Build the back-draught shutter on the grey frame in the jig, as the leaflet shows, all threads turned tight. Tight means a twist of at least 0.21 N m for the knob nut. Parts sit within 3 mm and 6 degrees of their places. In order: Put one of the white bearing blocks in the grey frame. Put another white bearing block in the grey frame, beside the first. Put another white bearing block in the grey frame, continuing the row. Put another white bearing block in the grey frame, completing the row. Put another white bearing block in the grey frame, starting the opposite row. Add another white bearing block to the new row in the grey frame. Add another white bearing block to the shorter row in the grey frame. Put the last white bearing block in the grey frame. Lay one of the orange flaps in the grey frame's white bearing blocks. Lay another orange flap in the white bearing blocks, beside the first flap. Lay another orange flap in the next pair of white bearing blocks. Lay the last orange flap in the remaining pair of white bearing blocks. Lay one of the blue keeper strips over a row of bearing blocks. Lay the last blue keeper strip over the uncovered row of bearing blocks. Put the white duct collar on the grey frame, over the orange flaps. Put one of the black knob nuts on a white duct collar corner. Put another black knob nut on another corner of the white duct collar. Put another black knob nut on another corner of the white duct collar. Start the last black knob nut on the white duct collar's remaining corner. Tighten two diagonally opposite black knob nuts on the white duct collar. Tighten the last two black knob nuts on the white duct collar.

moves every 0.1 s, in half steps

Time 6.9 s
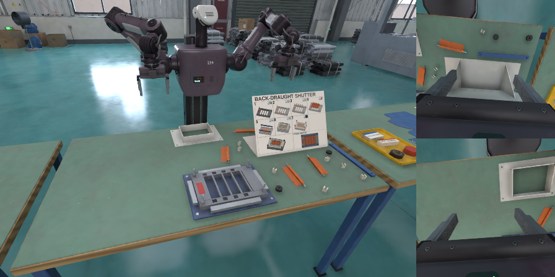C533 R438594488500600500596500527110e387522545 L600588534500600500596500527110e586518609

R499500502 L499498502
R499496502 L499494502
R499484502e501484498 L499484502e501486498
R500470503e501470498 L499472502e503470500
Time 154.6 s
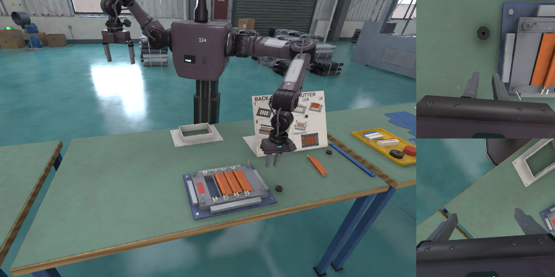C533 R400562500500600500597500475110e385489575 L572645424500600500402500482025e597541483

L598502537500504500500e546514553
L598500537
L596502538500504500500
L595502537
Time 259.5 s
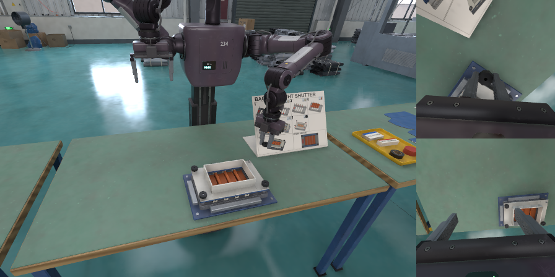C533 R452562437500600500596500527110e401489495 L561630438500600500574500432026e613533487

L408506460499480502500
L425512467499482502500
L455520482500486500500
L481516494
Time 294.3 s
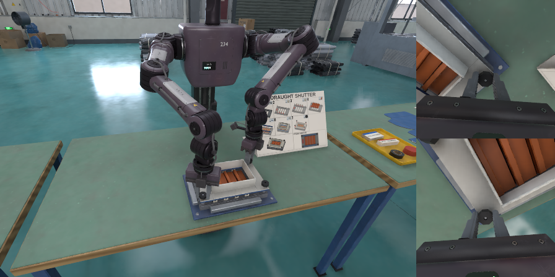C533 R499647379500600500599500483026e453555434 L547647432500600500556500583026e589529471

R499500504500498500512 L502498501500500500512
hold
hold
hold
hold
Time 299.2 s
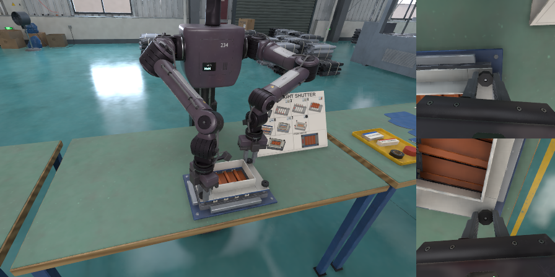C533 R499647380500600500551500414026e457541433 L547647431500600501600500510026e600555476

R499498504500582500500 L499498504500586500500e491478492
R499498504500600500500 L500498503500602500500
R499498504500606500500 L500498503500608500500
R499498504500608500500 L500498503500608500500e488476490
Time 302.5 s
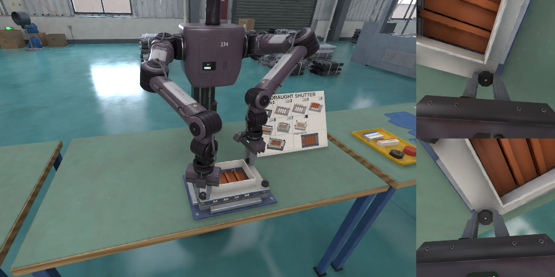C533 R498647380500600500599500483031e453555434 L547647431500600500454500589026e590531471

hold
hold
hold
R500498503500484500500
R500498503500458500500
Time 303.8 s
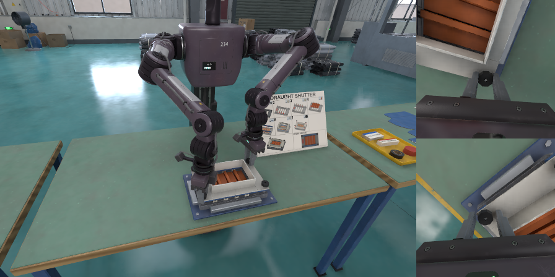C533 R498647380500600501520499598038e454548433 L547647431500600500454500589026e590530471

R500498503497392500500
R499496504500392500500e513496500
R497498503500392500500
R499500504500392500500e510508501
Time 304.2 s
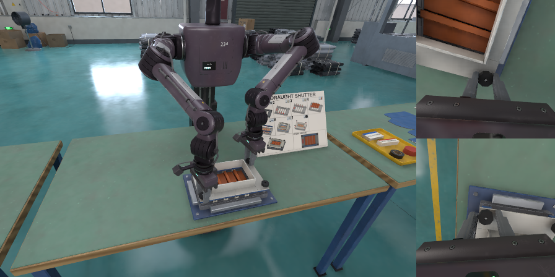C533 R498647379500600500442500581038e456544433 L547647431500600500454500589026e590530471

R499498504500390500500
R499498504500390500500e508510499
R500496503500390500500
R497498503500392500500e510508501
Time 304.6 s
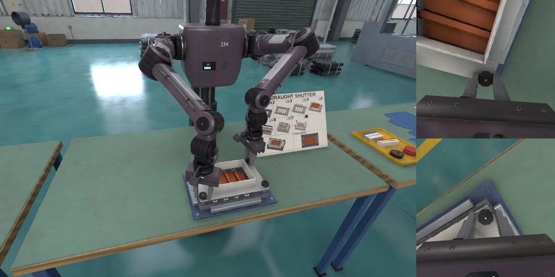C533 R498647380500600500401500510038e456544433 L547647431500600500454500589026e590531471

R500496503498392499500e504508501
R499500504500392500500e510508501
R500498503500390500500e514506502
R500496503500390500500e511508502
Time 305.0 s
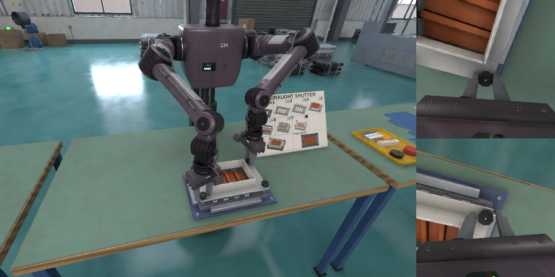C533 R499647380500600500426500433038e456544433 L547647431500600500454500589026e591531471

R497498503500392500500e510506501
R498502506500392500500e510506501
R500496503498392499500e506504500
R500496503500390500500e513504500
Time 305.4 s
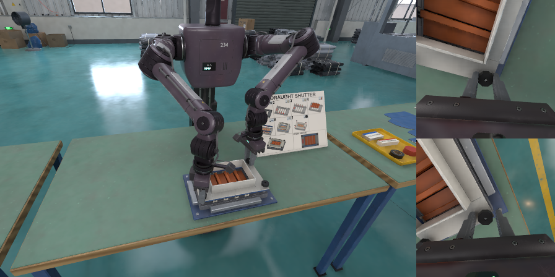C533 R499647379500600500499500400038e455544433 L547647431500600500454500589026e590531471

R499500504500400500500
R500498503500420500500
R499496504500448500500
R499498504500476500500
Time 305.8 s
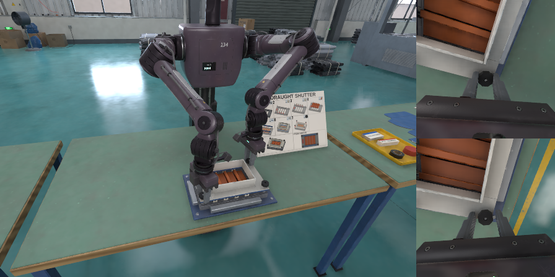C533 R499647380500600500556500417038e457541433 L547647431500600500454500589026e590531471

hold
hold
hold
R500498503500502500462
hold
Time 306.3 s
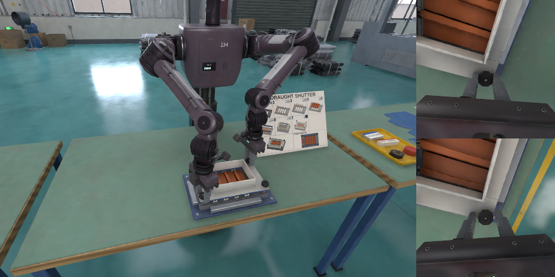C533 R498647380500600500558500419038e457541433 L547647431500600500454500589026e590531471

hold
hold
hold
hold
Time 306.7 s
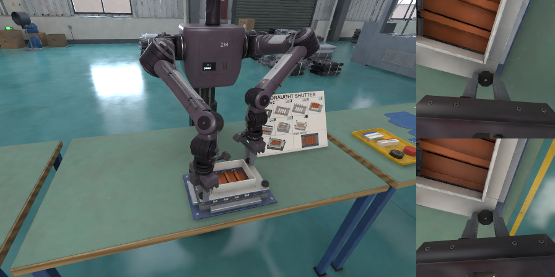C533 R498647380500600500558500418026e457541433 L547647431500600500454500589026e590531471

hold
hold
R499498504500524500500
R499498504500566500500
R499498504500596500500
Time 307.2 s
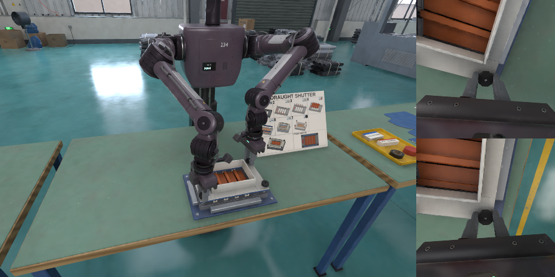C533 R498647380500600500537500407026e456543433 L547647431500600500454500589026e590531471

R499498504500606500500
R499498504500608500500
R499498504500610500500
R499498504500610500500
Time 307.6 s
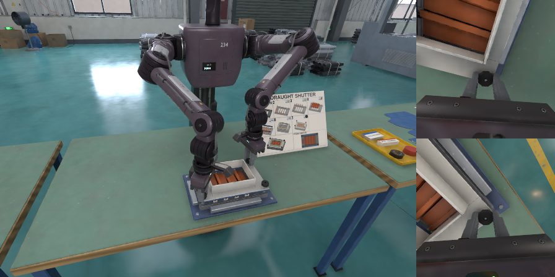C533 R498647380500600500457500410026e454548433 L547647431500600500455500589026e591531471

R499498504500608500500
R499498504500608500500
R499498504500608500500
R499498504500608500500e513512500
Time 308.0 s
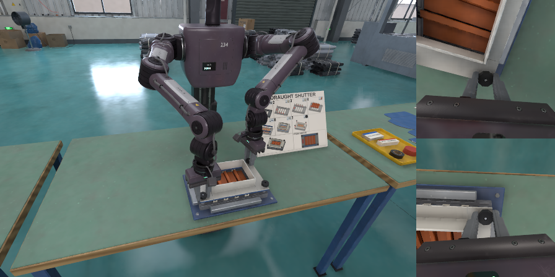C533 R499647380500600500404500471026e452553433 L547647431500600500455500589026e590531471

R499498504500610500500
R499498504500610500500e517506499
R499498504500608500500e517500499
R499498504500608500500e515502497
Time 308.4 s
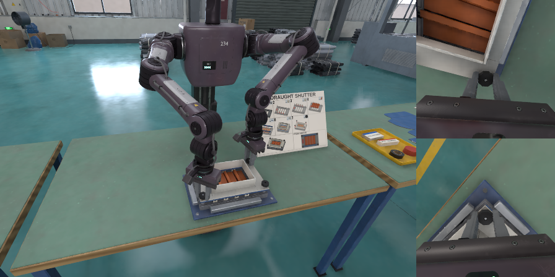C533 R499647380500600500414500551026e453554433 L547647431500600500455500589026e590530471

R499498504500610500500
R499498504500610500500e515504497
R499498504500608500500e518496497
R499498504500608500500
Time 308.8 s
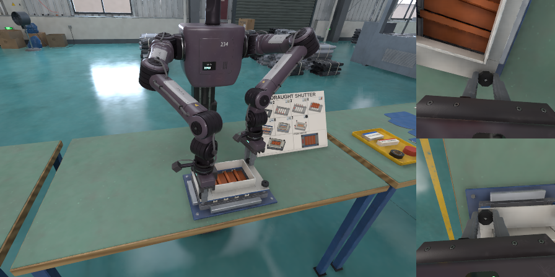C533 R499647380500600500480500598026e453554433 L547647431500600500455500589026e590530471

R499498504500606500500e511504502
R499498504500592500500
R499498504500570500500 L500498503500500500500
R499498504501556498500e514498499
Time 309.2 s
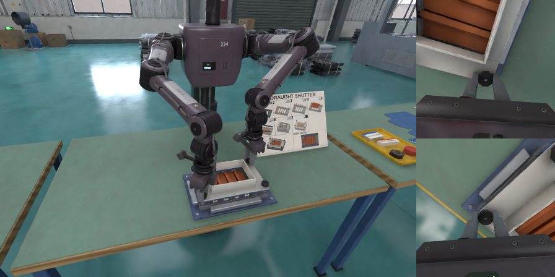C533 R499647380500600500546500589026e453555433 L547647431500600500455500589026e590530471

R499498504501552498500
R499498504500550500500
R499498504500550500500e513504500
R499498504500540500500
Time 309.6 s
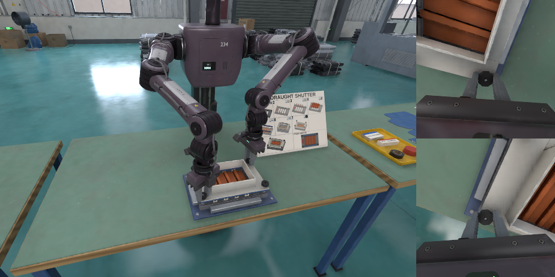C533 R499647380500600500575500566026e453554433 L547647431500600500454500589026e590530471

R499498504500520500500
R499498504500508500500
hold
hold
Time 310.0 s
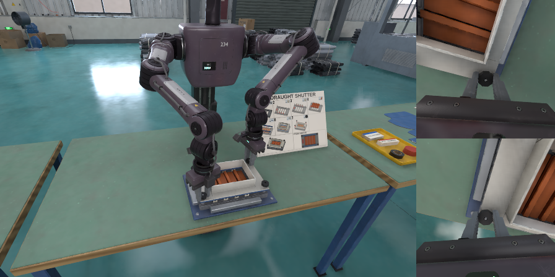C533 R499647380500600500580500560026e453554433 L547647431500600500454500589026e590530471

R499498504500504500512 L500498503500500500512
hold
hold
hold
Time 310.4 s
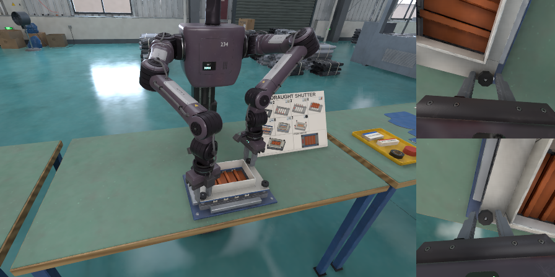C533 R498647380500600500580500559038e453554433 L547647431500600500454500589038e590530471

hold
L499498502
R500490503e514490499 L499490502
R500478503e510478498 L500474503e507496504
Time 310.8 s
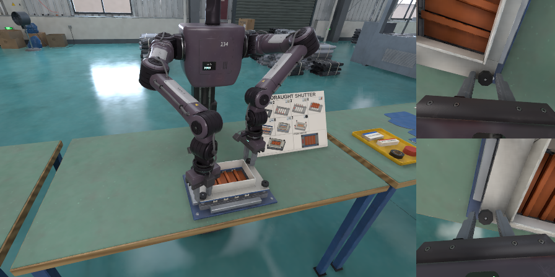C533 R498646379500600500581500559038e453553433 L547646431500600501454500589038e590530471

R500458506500496500500e500464497 L504458493500492500500e518498507
R497442513500490500500e491454498 L508446475500480500500e510498506
R492444528500484500500e473458498 L513450451500470500500
R484466552500476500500e455462503 L520470428500464500500
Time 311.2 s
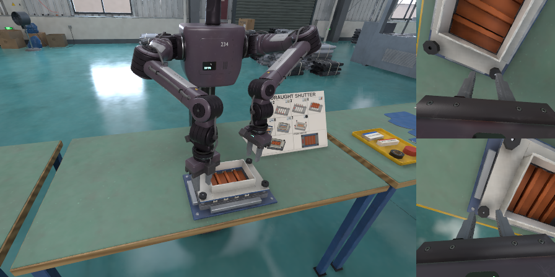C533 R498636384500600500575500566038e448544433 L549636423500600500440500580038e593529473

R478486571500470500500e445466505 L523486412498462499500
R475494581500468500500e442478509 L524492407498462499500
R477496585500466500500e443488511 L525498410500464500500
R477498585502466501500e450490512 L522504419500466500500
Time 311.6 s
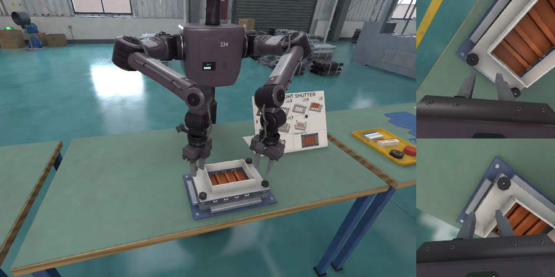C533 R492635401500600499556500583038e433538435 L555635403500600501420499560038e583534468

R478504581502468501500 L517512441497474500500
R481510574500470500500 L510522469497482500500
R487516558500474500500 L505522491498490499500
R493520533502482501500 L503510500498496499500
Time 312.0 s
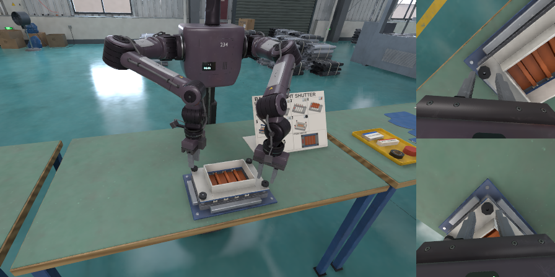C533 R488637415500600499537501593038e425537437 L556639396500600500413500550038e574541464

R497518513502490501500
hold
R502500501
hold
hold
